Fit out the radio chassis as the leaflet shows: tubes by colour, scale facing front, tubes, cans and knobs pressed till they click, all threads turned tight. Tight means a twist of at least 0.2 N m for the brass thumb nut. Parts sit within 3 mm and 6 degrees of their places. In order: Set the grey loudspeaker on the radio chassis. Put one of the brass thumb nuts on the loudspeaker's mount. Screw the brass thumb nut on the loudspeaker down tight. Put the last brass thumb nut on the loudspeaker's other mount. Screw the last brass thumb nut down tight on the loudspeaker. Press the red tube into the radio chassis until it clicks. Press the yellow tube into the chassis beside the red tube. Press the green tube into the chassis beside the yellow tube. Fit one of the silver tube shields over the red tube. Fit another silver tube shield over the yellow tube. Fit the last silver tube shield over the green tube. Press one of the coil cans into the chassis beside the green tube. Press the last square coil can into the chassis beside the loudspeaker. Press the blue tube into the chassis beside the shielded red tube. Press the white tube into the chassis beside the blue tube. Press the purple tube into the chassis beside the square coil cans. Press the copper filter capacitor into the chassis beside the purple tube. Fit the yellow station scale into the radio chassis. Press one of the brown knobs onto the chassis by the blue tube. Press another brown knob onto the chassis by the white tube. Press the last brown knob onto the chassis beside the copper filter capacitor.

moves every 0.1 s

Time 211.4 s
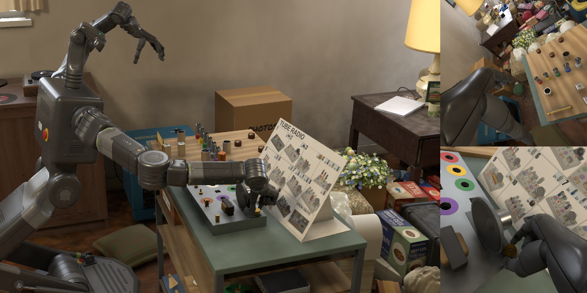C523 R534732672485598510558500582015t516525624i515566625m507545569r490541562l478541556e454681639 L429647833500600500412500452096t515512623i521394624m504394625r487393622l472396602e356635869

Rt500499500i501501500
Rt499500500
Ri500501500m500500501
Rt499501500m499500502r500500502l500499502
Rl500498503
R499497500t500498500i500503500m499500502r500500502
R500490500500499500500t500497500i500504500m500500502r500500502l501499502
R501482499500497499500i500503500m500500502
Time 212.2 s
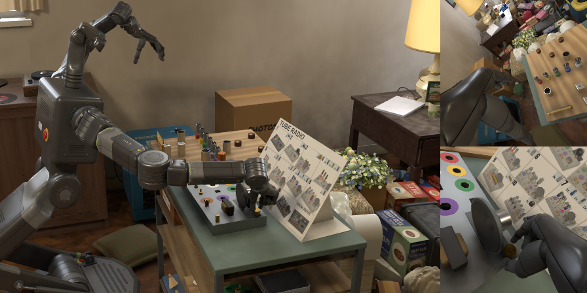C523 R535731672485598510557500582020t515523624i515571625m506544572r490541565l478539559e454681639 L429647833500600500412500452096t515512623i521394624m504394625r487393622l472396602e356635869

R501483499499492498500r500499501
R500488500499488498500m500499501r500499501
R499492501499489498500m500499501
R499494500499492498500
R499496500499495499500
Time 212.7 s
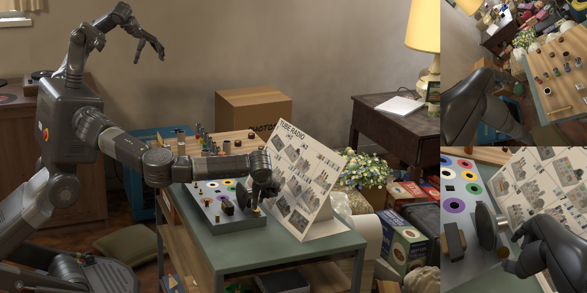C523 R535725672487599506543500590021t515522624i515572625m506543574r490540566l479539560e457680643 L429647833500600500412500452096t515512623i521394624m504394625r487393622l472396602e356635869

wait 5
R498499500
hold
hold
hold
Rt500499500i500501500m500500501
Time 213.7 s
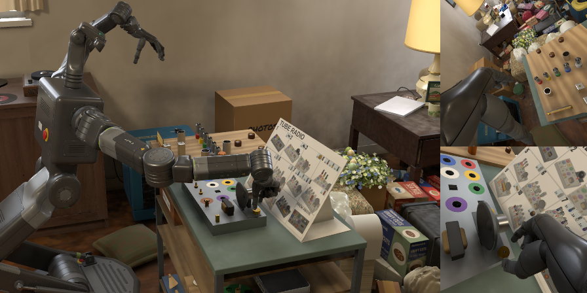C523 R535725672487599506541500591021t515522624i515572625m506543574r490540566l479539560e458681643 L429647833500600500412500452096t515512623i521394624m504394625r487393622l472396602e356635869

Rt500493501i501509502m500501510
Rt499481502i503519502m499510530
Rt500472500i507527499m498538546
Rt500475497i506520498m501560538
Ri505514497m501545518
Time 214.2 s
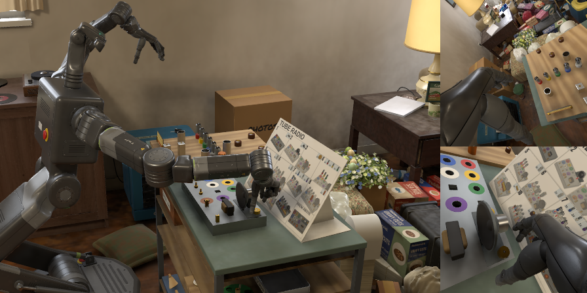C523 R535725671487599506542500591089t515492624i522602625m505590626r490540566l479539560e458681643 L429647833500600500412500452096t515512623i521394624m504394625r487393622l472396602e356635869

Rt500493498m501526502
Rm501510499
hold
hold
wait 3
R499500500t500508501i500497501m500497500
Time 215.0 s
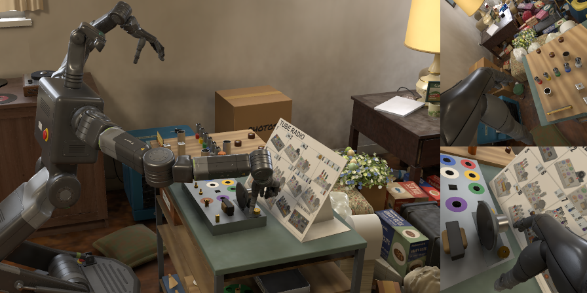C523 R535725671487599506542500591096t515488623i524606624m507606625r490540566l479539560e458681643 L429647833500600500412500452096t515512623i521394624m504394625r487393622l472396602e356635869

R498502500t500513501i500492501m500491500
R498503501t500516501i500488501m500487500
R499502501t500514500i500491499m500487500
R499502501t500513500i500495498m500488500
R498503501t500513500i500493499m500488500
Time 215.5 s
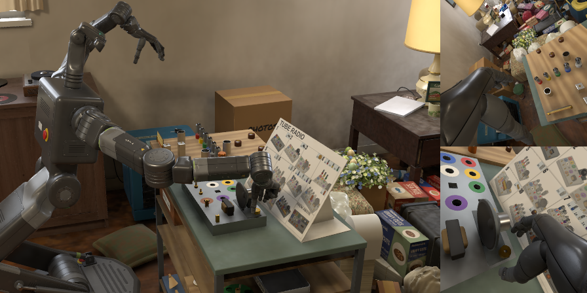C523 R535727672487599506542500591070t515507624i523592626m507591625r490540566l479539560e458681643 L429647833500600500412500452096t515512623i521394624m504394625r487393622l472396602e356635869

R497506501t500513500i500489500m500488500
R497508500t500504500i500487500m500488500
R498509500t500502500i500488500m500494500
R498509501t500501500i500495500m500495500
R498505501t500502500i500495500m500497500
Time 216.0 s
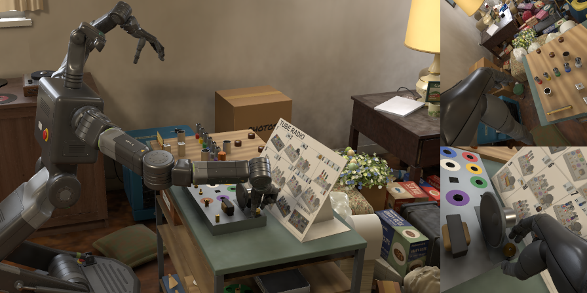C523 R534732672487599506542500591042t515519624i523576625m507575625r490540566l479539560e457683643 L429647833500600500412500452096t515512623i521394624m504394625r487393622l472396602e356635869

Rt500499500i501500500m499500500
Rt500503500i500497500m500498500r500500499l500500499
Rt500501500i500498500m500499500r500501500l500500499
Rt500505500i500497500m500497500r500500499
Rt500501500r500500501l500500501
Rt500504500i500495500m500495500
Rt500504500
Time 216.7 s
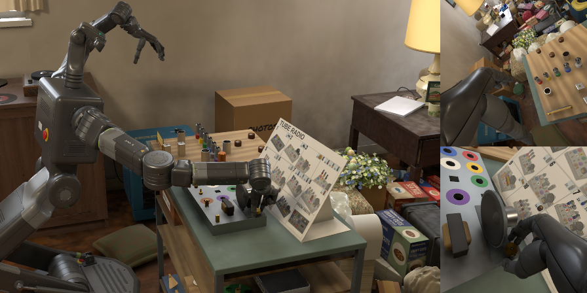C523 R534733672487599506542500591033t515523624i524570625m506570625r490540566l479539560e457683643 L429647833500600500412500452096t515512623i521394624m504394625r487393622l472396602e356635869

Rt500504500i500495500m500495500
Rt500504500i500495500m500495500
Rt500504500i500495500m500495500
Rt500504500i500498500m500495500
Rt500505500i500501500m500501500
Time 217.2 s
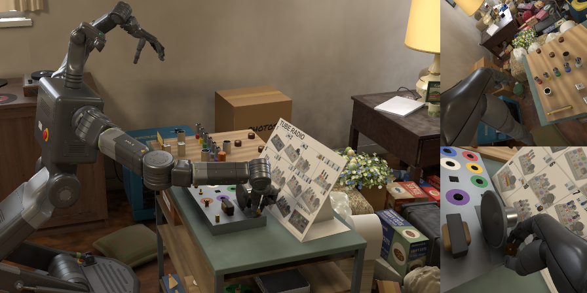C523 R534733672487599506541500591020t515528625i524565626m506563626r490540566l479539560e457683643 L429647833500600500412500452096t515512623i521394624m504394625r487393622l472396602e356635869

Rt500508498i499495499m500496498r500500499l500500499
R499499500500503499500t502524491i498486495m499488494r500500497l500500497
R499499501501506499500t504537482i497478492m499480490l501500497
R498498501501508500500t505540479i497477490m499480490r500500497
R498498501500508500500i496477490r500500497l501501497
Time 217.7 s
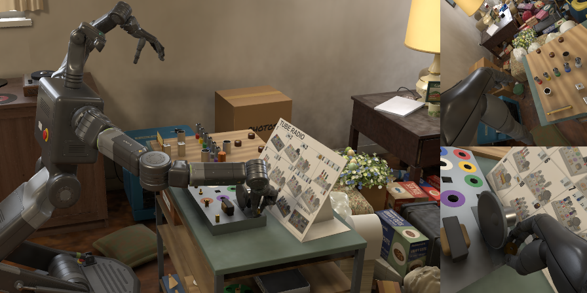C523 R534733672488599507550500587015t514532624i526562625m506562624r490540563l479539557e455682640 L429647833500600500412500452096t515512623i521394624m504394625r487393622l472396602e356635869

R499498501500508500500t507539479m499480490r500500497
R499498501500508500500i495478491r500500497l500500498
R499498500500508500500t509539479r500500497l500500498
R498498501500508500500
R497498501500508500500r500501497l500501498
